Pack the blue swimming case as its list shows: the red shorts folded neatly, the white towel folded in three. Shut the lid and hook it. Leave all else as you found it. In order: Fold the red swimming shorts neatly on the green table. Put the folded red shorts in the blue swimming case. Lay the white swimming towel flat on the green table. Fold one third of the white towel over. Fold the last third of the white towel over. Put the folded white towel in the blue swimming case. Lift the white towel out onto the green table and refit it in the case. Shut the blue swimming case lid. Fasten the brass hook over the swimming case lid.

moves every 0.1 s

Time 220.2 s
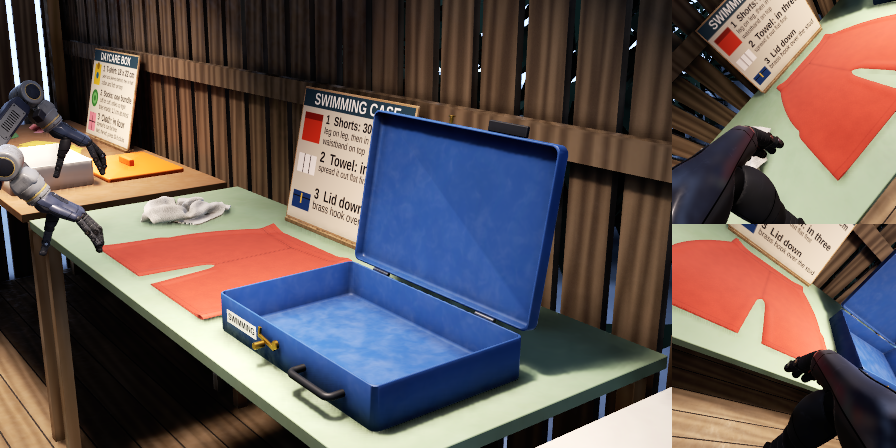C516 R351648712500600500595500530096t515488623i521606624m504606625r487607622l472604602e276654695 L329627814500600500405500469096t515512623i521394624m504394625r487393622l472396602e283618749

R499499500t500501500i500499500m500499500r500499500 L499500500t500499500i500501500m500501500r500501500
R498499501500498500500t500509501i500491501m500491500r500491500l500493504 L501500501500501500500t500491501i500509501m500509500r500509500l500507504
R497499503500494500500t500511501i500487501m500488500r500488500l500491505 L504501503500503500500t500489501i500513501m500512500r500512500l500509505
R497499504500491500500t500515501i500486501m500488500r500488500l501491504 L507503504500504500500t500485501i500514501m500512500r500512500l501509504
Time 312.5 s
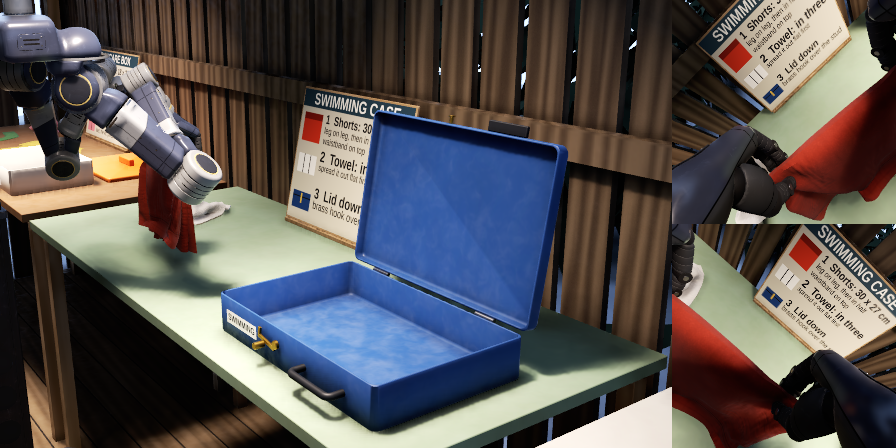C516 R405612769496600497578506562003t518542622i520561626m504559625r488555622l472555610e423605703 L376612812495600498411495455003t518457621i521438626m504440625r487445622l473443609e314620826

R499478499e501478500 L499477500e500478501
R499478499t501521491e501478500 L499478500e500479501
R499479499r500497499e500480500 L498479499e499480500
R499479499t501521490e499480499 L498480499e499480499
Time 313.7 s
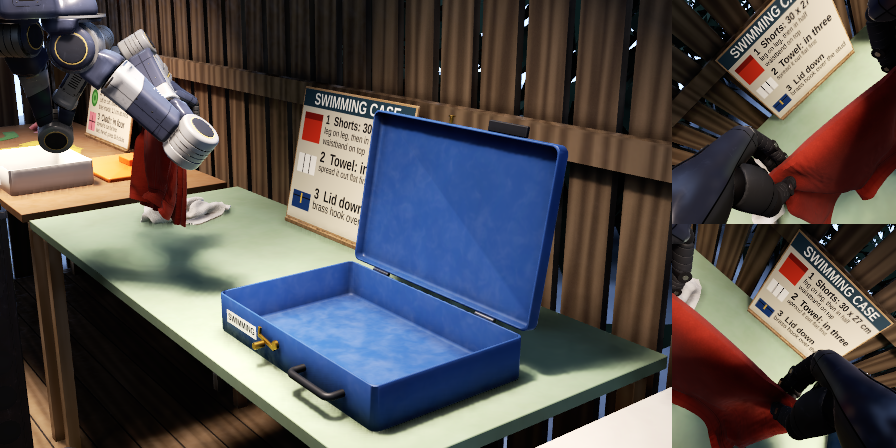C516 R405595769496600497578506562003t518542623i522560627m504558625r487554623l472554610e422587701 L376595812495600498411494455003t518457621i521438626m504440625r487445622l473443609e311602824

R499498499
hold
hold
hold
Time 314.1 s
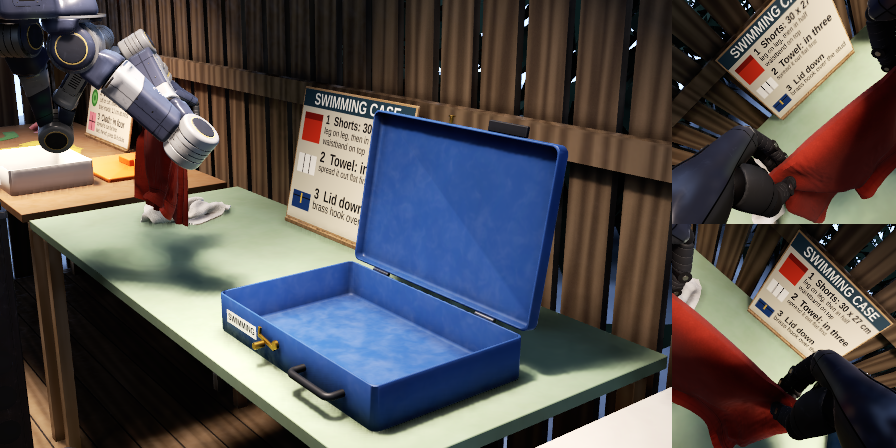C516 R405595769496600497578506562003t518542623i522560627m504558625r487554623l472553610e422587701 L376595812495600498411495455003t518457621i521438626m504440625r487445622l473443609e312602825

hold
hold
hold
hold
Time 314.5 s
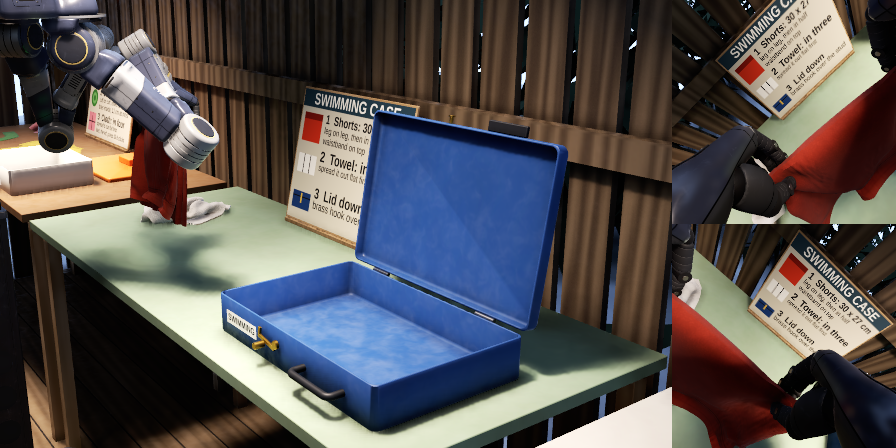C516 R405595769496600497578506562003t518542623i522560627m504558625r487554623l472553610e422587701 L376595812495600498411495455003t518457621i521438626m504440625r487445622l473443609e312602825

hold
hold
hold
hold
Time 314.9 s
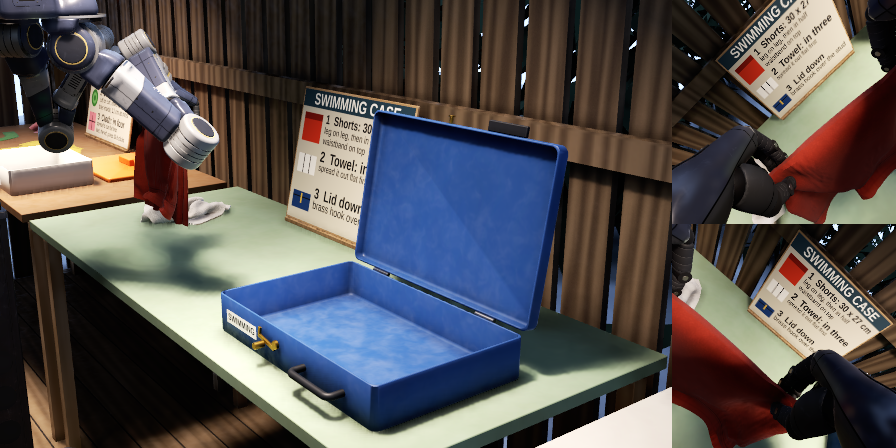C516 R405595769496600497578506562003t518542623i522560627m504558625r487554623l472553610e422586702 L376595812495600498411495455003t518457621i521438626m504440625r487445622l473443609e312602825

hold
hold
hold
hold
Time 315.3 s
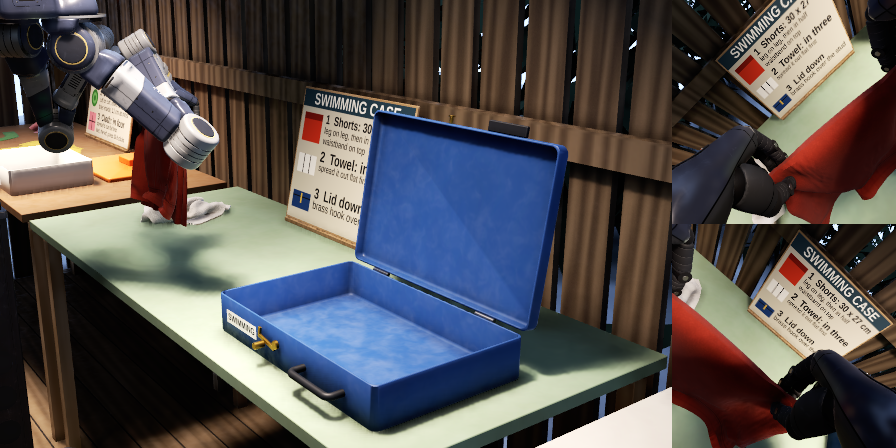C516 R405595769496600497578506562003t518542623i522560627m504558625r487554623l472553610e422586702 L376595812495600498411495455003t518457621i521438626m504440625r487445622l473443609e312602825

hold
hold
hold
hold
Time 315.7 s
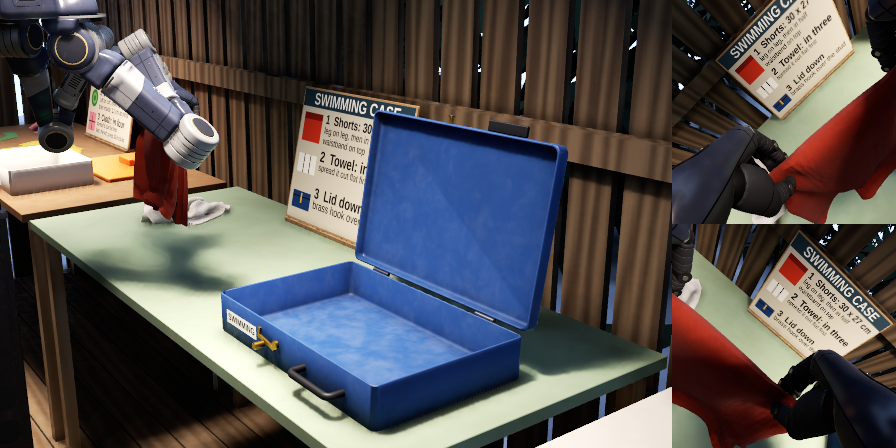C516 R405595769496600497578506562003t518542623i522560627m504558625r487554623l472553610e422586702 L376595812495600498411495455003t518457621i521438626m504440625r487445622l473443609e312602825

hold
hold
hold
hold
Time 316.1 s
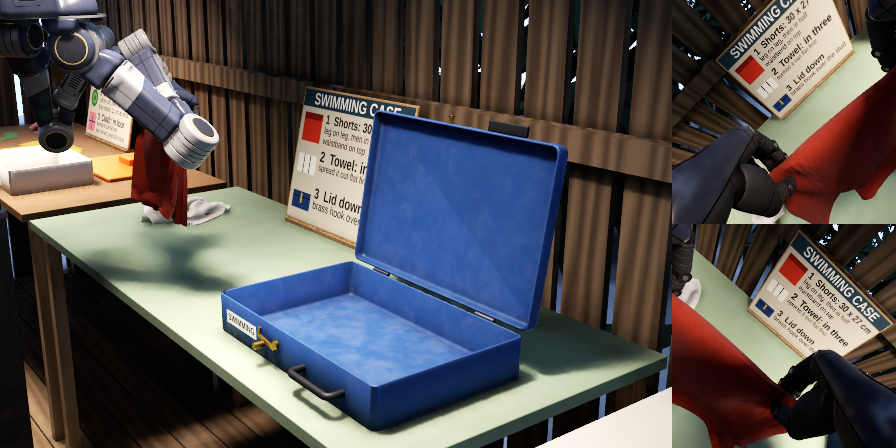C516 R405595769496600497578506562003t518542623i522560627m504558625r487554623l472553610e422586702 L376595812495600498411495455003t518457621i521438626m504440625r487445622l473443609e312602825

hold
hold
hold
hold
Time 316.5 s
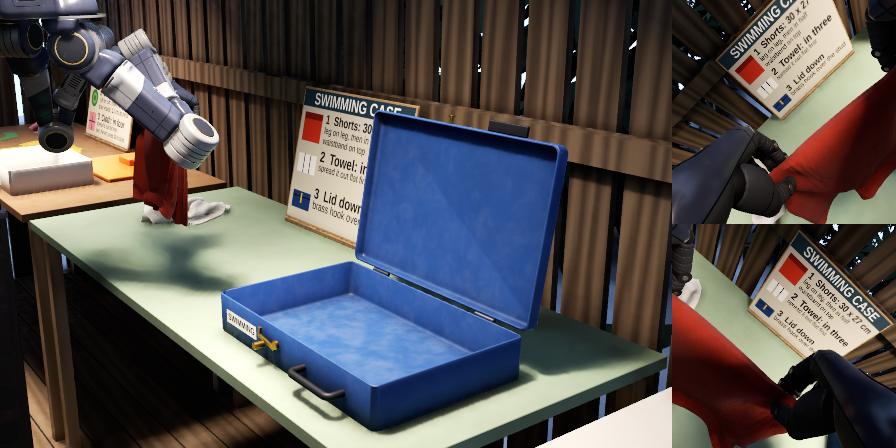C516 R405595769496600497578506562003t518542623i522560627m504558625r487554623l472553610e422586702 L376595812495600498411495455003t518457621i521438626m504440625r487445622l473443609e312602825

hold
hold
hold
hold
